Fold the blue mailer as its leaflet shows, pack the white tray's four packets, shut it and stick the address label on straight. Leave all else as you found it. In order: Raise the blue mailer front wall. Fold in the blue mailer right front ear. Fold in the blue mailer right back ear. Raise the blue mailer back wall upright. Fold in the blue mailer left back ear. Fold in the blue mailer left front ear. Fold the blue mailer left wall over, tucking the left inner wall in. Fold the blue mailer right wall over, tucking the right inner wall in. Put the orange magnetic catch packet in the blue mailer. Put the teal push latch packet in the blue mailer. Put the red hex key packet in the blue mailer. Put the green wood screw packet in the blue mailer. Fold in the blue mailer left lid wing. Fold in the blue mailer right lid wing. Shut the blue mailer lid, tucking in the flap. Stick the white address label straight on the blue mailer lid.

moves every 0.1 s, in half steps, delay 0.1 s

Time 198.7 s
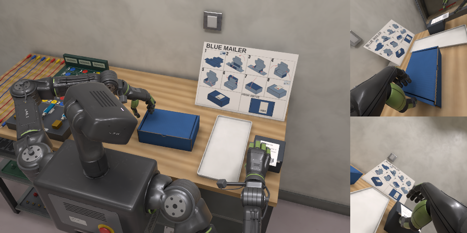C542 R561722433524559577518419556052t515513624i521580625m504581625r487581622l473583609e524727312 L454721505506600498405505468039t515480624i521426625m504426625r487425621l472424609e356674475

R537536471518512492500 L483502528499536501500
R528546501511506497500 L482502529499536501500
R518548522 L482502529497538503500
R508534524 L482502529496538502500
L481502526496536502500
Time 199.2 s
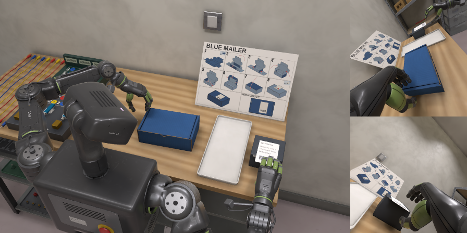C542 R568733433530550581517414547052t515513624i521580625m504581625r487581622l473583609e523729313 L449722512503600493400503503039t515480624i521426625m504426625r487425621l472424609e362680478

L483500522499532501500e532504510
L487498518499526501500e530498508
L491498510499516501500
hold
hold
